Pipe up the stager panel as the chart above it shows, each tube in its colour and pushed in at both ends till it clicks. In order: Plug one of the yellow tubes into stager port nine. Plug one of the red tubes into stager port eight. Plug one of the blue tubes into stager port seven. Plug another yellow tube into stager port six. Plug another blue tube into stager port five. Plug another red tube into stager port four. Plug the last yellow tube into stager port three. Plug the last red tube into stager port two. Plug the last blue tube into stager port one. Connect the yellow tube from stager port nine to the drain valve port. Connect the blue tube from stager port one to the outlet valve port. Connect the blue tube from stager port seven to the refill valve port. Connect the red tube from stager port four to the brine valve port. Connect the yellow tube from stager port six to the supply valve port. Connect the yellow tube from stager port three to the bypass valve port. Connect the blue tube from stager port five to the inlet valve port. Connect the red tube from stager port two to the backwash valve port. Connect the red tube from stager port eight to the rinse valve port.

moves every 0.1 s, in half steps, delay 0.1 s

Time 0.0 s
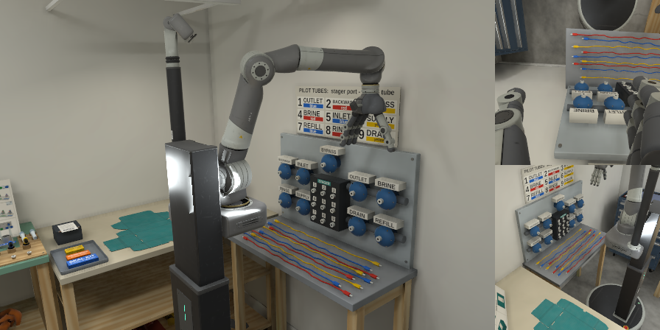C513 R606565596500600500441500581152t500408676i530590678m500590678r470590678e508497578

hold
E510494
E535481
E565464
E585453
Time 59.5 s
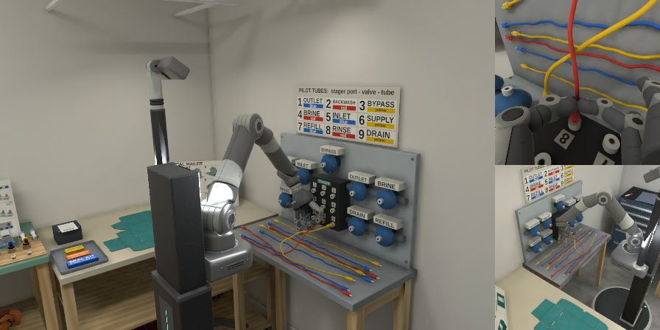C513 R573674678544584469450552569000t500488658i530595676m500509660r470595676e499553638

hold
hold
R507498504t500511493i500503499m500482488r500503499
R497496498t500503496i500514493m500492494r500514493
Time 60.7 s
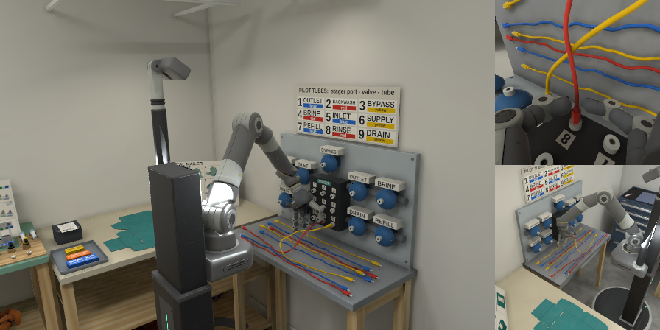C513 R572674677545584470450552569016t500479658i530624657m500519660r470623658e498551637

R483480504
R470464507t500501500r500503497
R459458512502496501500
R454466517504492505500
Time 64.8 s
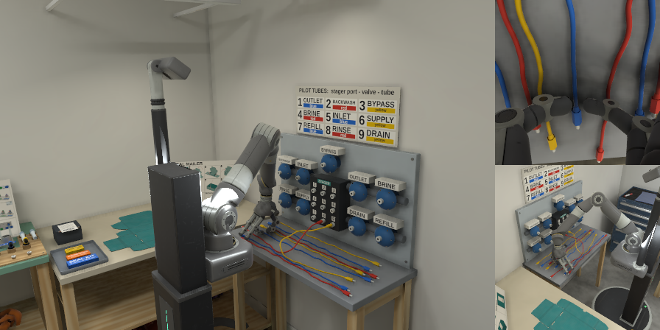C513 R513700714494600500414495449014t500480657i530625657m500518660r470622659e516565640

hold
Rt500499501
hold
Rt500503501m500496500r500502498
R498502499t500504501m500495500
Rm500495500
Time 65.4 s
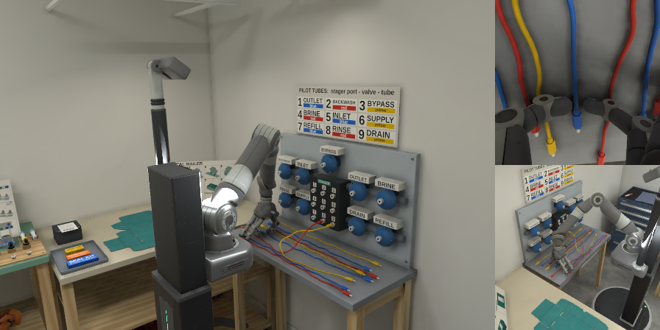C513 R514701714495600500414496449013t500481657i530625657m500517660r470622659e516566641

Rt500504501m500495500
Rm500495500
Rt500503501m500495500
R498504499t500504500m500494499
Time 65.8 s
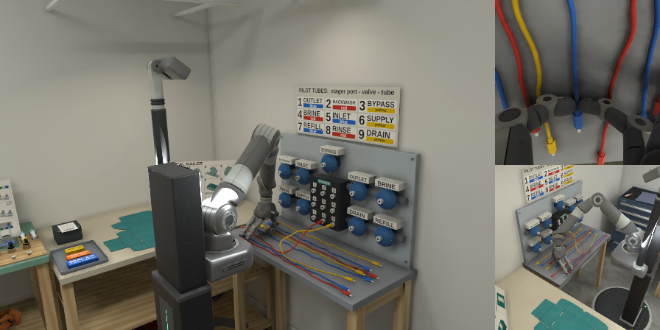C513 R514701714495600501414496449003t500485657i530625657m500512661r470621660e516565641

Rm500494499
Rt500500499m500498499
Rt500504497i500498502m500490494r500502499
Rt500509494i500494505m500483489r500498502
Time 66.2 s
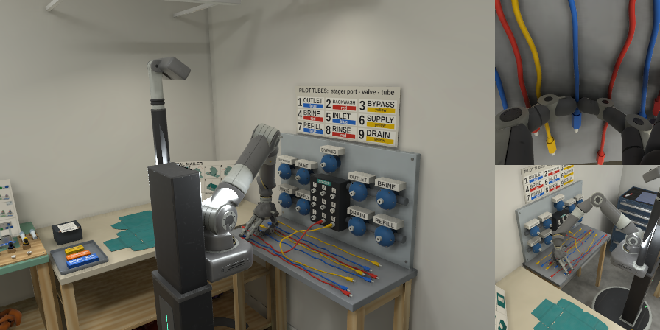C513 R513701714495600500414496449001t500486658i530625657m500510661r470621660e516565641

Rt500513493i500492506m500478486r500494505
R500504500i500492507m500480487r500492506
Ri500492506r500492506
Ri500492506r500491506
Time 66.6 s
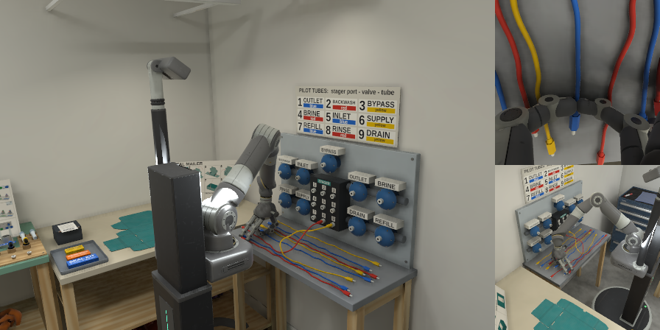C513 R513701714494600500414495449000t500487656i530620661m500507659r470619662e516566641

R500504500i500490508r500492506
Ri500491506r500492505
Rt500512494r500492505
Rr500493505
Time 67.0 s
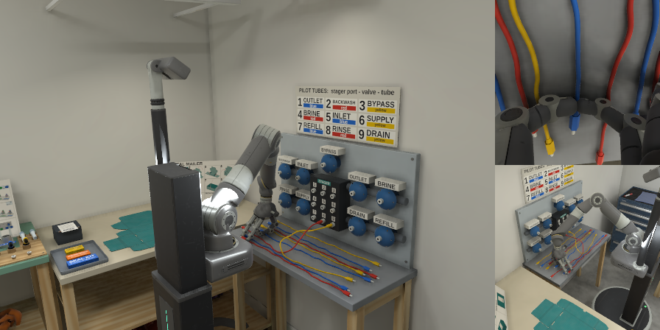C513 R513701714493600499414494449000t500488657i530615665m500507659r470610669e516566641

Ri500492505r500492505
Ri500492505m500480487r500493504
Ri500492505r500498501
Rt500512493i500492505r500496502
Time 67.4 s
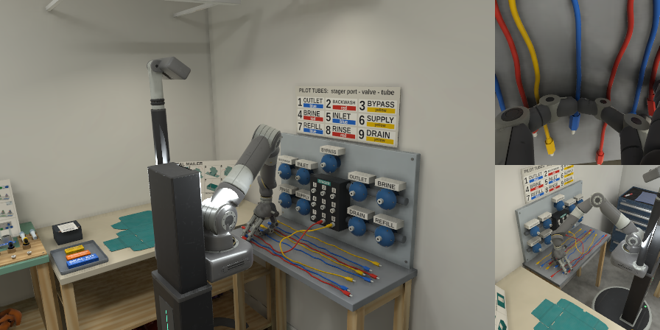C513 R513701714493600499414493449000t500488657i530613666m500507660r470608670e517566641

Ri500492505r500494503
hold
R502494501r500493504
R503470499i500492505r500492505
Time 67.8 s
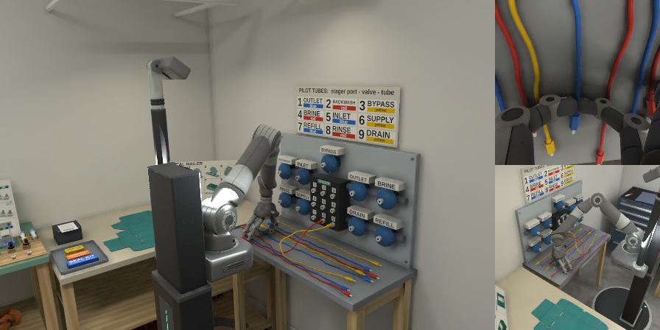C513 R513701714492600499414493449000t500488657i530612667m500507660r470607670e517566641

R505440496502506497500i500492505r500492504
R510416492501518498500i500492505
R518412486500528500500i500492504r500498501
R524426480502532501500r500497501
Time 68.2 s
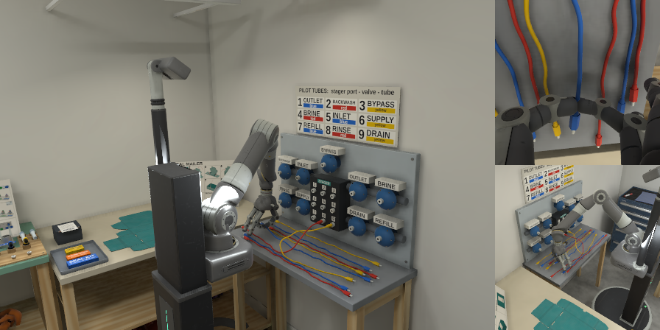C513 R514689714494600501411495455000t500488657i530603673m500507660r470598675e514559636

R527442475503536499500i500497501
R529454473502536497500i500497501
R531464472502536497500
R534472472503536495500
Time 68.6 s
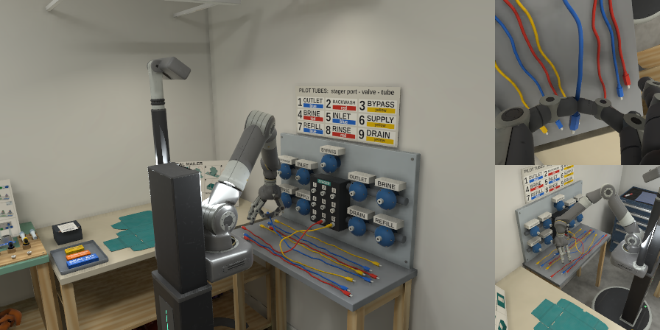C513 R521674708496600505401497483000t500488657i530596676m500507660r470595676e508548624

R535476470503534492500
R533480469501534491500
R535484470501534491500
R538486469501536491500
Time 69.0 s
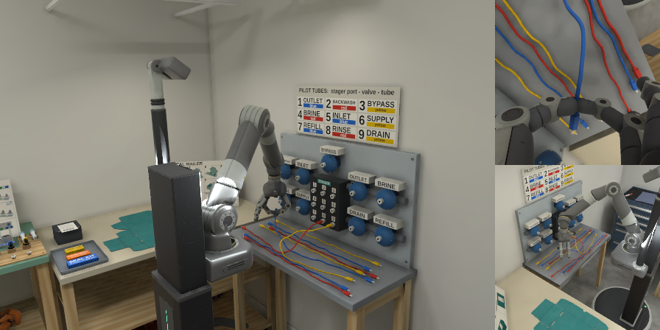C513 R529669701504600507401503511000t500488657i530595676m500507660r470594676e503542618

R539488468501536491500
R538492469499534490500
R538494469500534488500
R538496469498534487500
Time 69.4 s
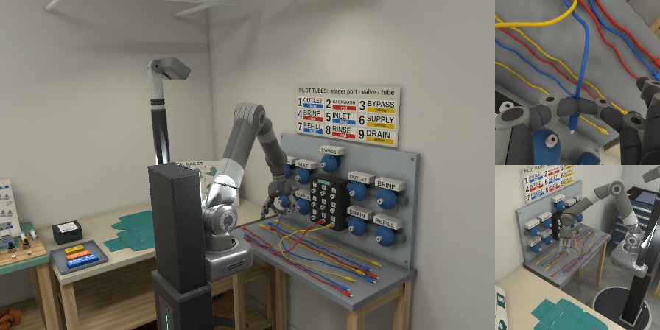C513 R537667695511599506407509535000t500488657i530595676m500507660r470594676e500540616

R536498468497534489500
R533504469496534488500
R531512470496534488500
R526520469494532487500
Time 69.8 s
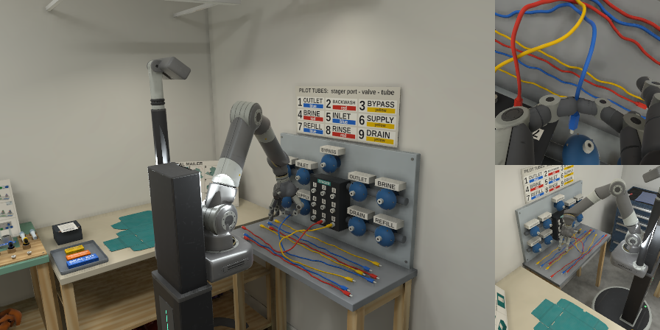C513 R546667687522598499423518561000t500488657i530595676m500507660r470595676e497540617

R522528471492530486500
R522534480494528487500
R523534493495520490500
R528526508496510495500e509522539
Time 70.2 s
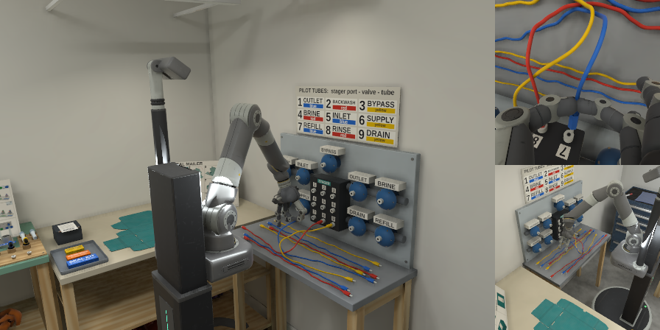C513 R552674681530595489441527576000t500488657i530595676m500507660r470595676e498543624

R528518515499504497500
R515508509
hold
hold
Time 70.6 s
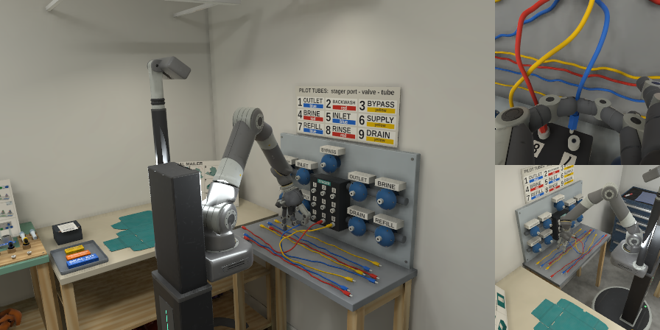C513 R556677684531594487444529577000t500488657i530595676m500507660r470595676e499546628

hold
hold
hold
hold
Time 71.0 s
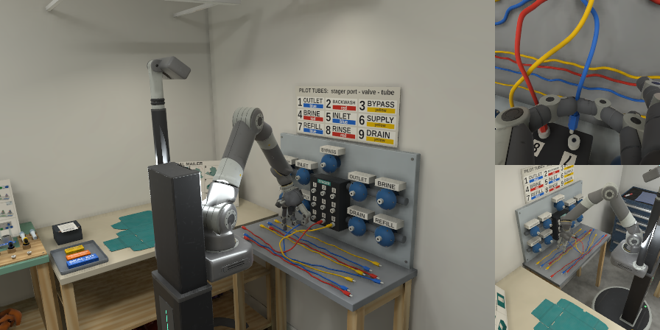C513 R556677684531594487444529577000t500488657i530595676m500507660r470595676e499546628

hold
R504496505491496504500
R511492509484492507500
R514492511484492507500
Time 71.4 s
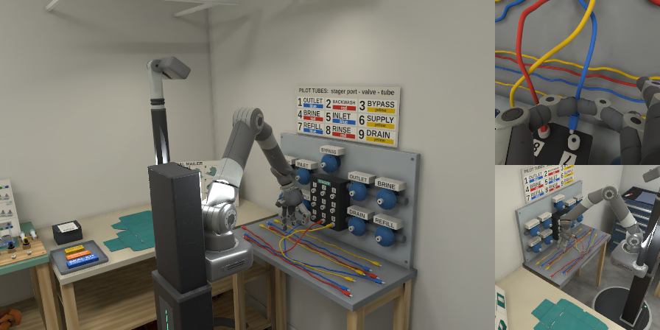C513 R556676684530594485442531576000t500488657i530595676m500507660r470595676e499546629

R509492508485494505500
R506492506488496504500
R506496506492496502500
R507502504
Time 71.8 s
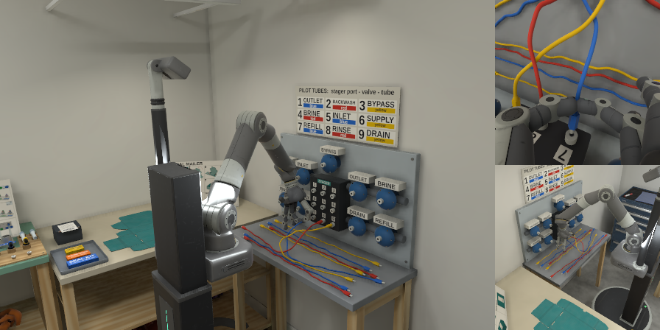C513 R559674686527593476437536568000t500488657i530595676m500507660r470595676e503551633

R507504504
R508506503
R510506504
R508498510
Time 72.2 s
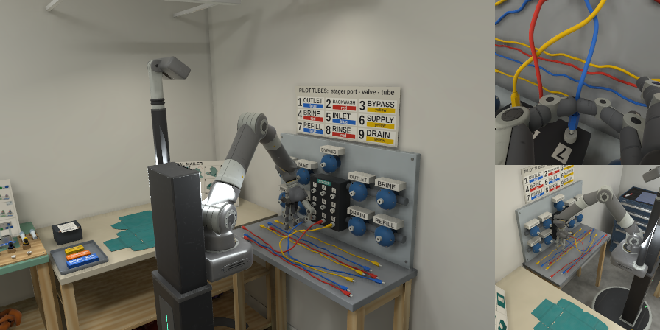C513 R560676687527593475437537568000t500488657i530595676m500507660r470595676e504552635

R506490513
R507492511
R511498509
R517500511
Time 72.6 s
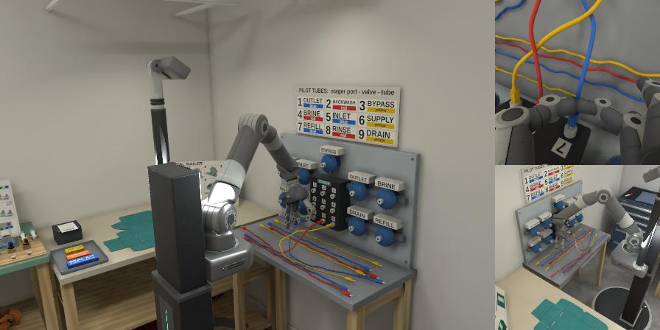C513 R562675689527593475436537568000t500488657i530595676m500507660r470595676e504553636

R519500512
R518500513
R519500514
hold
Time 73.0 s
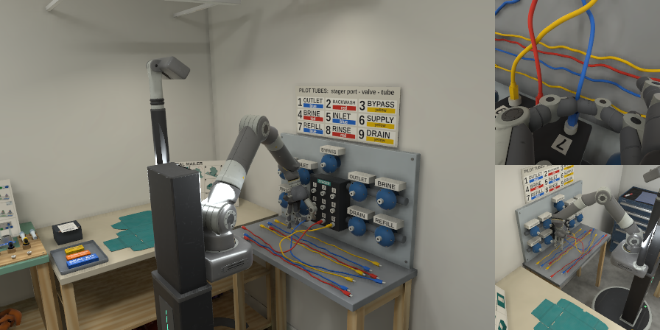C513 R563675690527593475437537568000t500488657i530595676m500507660r470595676e505555637

R514500508
hold
hold
R502498501
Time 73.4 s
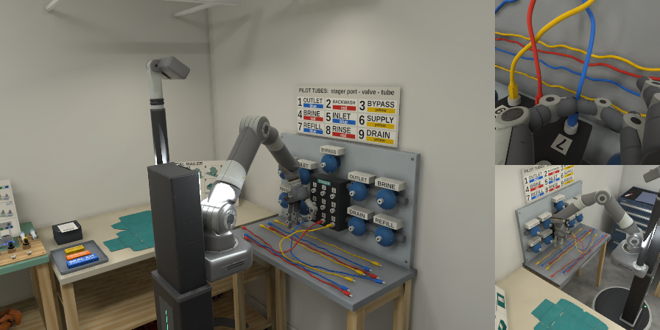C513 R564675690527593475437537568000t500488657i530595676m500507660r470595676e505555637

R491496495t500507495i500508496m500487491r500508496
R493496496t500498499i500520489m500500497r500517491
R497498498t500492500i500521488m500510500r500522487
Rt500492500i500516490m500512500r500520487
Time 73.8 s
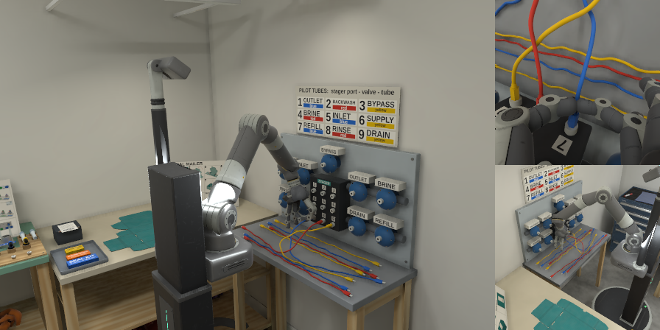C513 R563675689528593475437537568000t500487657i530607670m500509660r470605671e504553636

Rt500492501i500514489m500511501r500515488
Rt500496501m500505501r500510492
Rt500499500m500501500
R498496499m500499500
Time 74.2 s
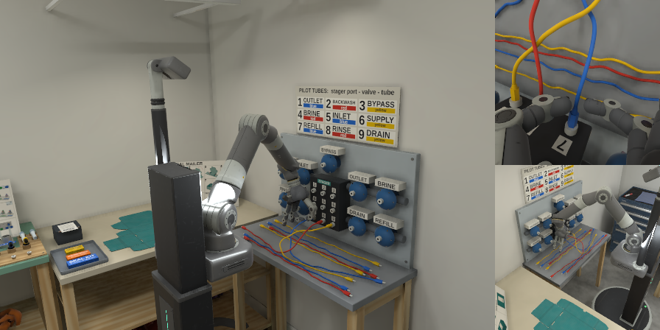C513 R562674689527593475437537568017t500479658i530623658m500519660r470624658e504553636

R487476502
R476456501m500499500
R476452490502504501500
R485462472503508502500
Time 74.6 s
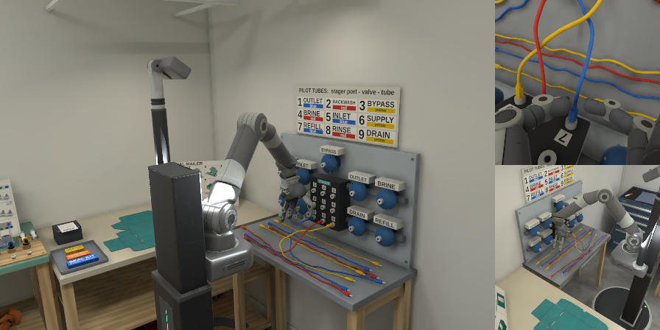C513 R559669689528593475436537568016t500480657i530624657m500519660r470625657e502550634

R497476440509518505500
R508488411512524507500
R516498395515528507500
R518502391514530504500
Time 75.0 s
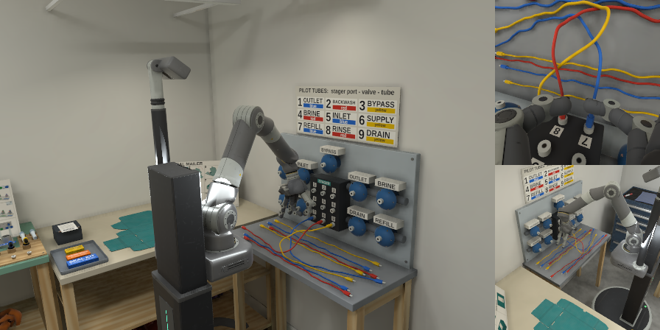C513 R558664677522595478444531577015t500480657i530624657m500518660r470625657e499543622

R519504394514530504500
R521504393514530504500
R527506392514532504500
R530510394513534501500
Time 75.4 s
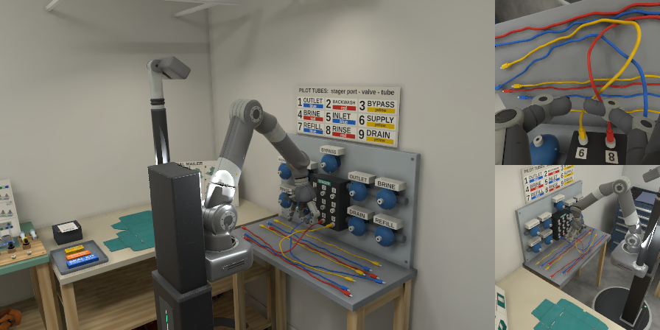C513 R563665650514598486466518592015t500480657i530624657m500518660r470625657e497535605

R536514400512534500500
R543518407513534498500
R552524412511536497500
R558526418511536497500
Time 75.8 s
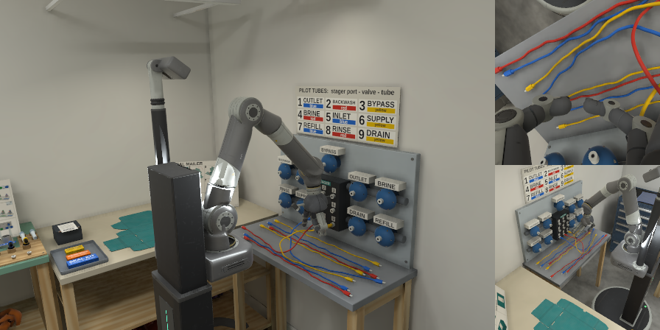C513 R570668631512599492489509599015t500480657i530624657m500518660r470625657e498534599

R563528429509534496500
R571530435508536495500
R576530446508536495500
R577528456508532495500
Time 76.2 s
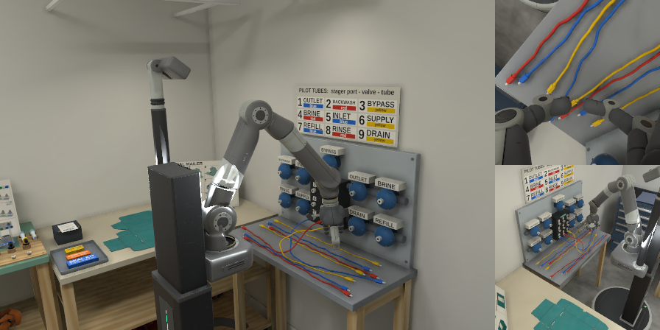C513 R587675612512599497521501598015t500480657i530624657m500518660r470625657e511539597

R561522470506526494500
R544514482505518496500
R523504493502508497500
hold
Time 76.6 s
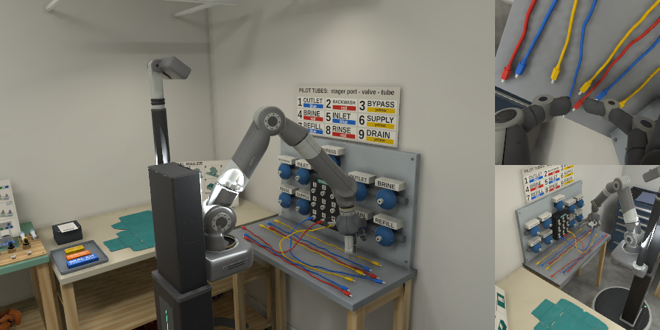C513 R599679606514599499538496592015t500480657i530624657m500518660r470625657e519543596

hold
R499500502
hold
hold
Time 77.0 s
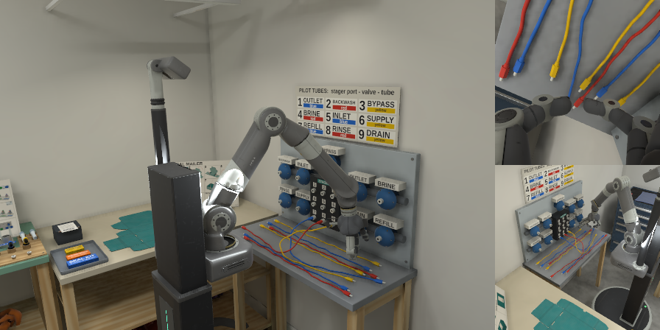C513 R600679606515599499538496592015t500480657i530624657m500518660r470625657e518543596

R497506498501510498500
R493516496499518497500
R489526491499524497500
R489534488499530497500
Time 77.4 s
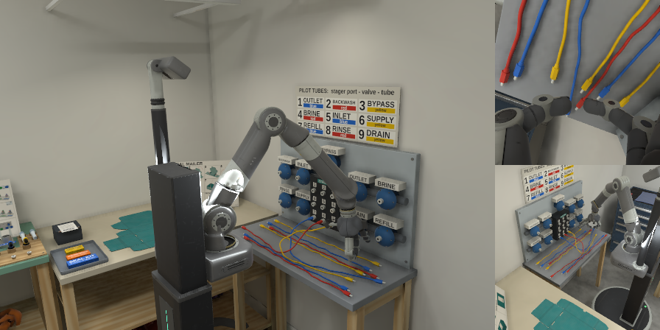C513 R599682606516599497546495588015t500480657i530624657m500518660r470625657e519544598

R491538485498534496500
R493538489498534496500
R499534497499532494500
R509526505499532494500
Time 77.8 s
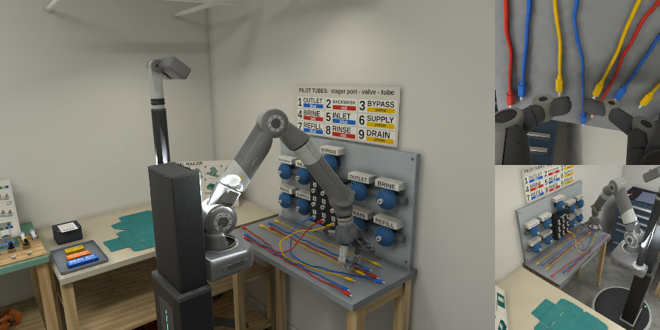C513 R597689603517598492565495576015t500480657i530624657m500518660r470625657e521546603

R523516519497532493500
R534508533498530492500
R534512535498524492500
R529520530499516494500
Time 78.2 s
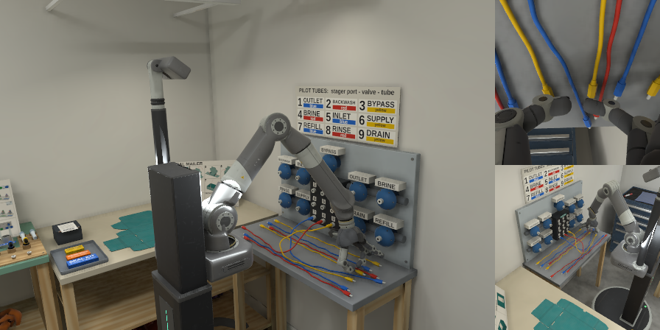C513 R602693607519597487582492557015t500480657i530624657m500518660r470625657e523552614

R517528518499508497500
R502530504498502499500
R486518489
R472504480
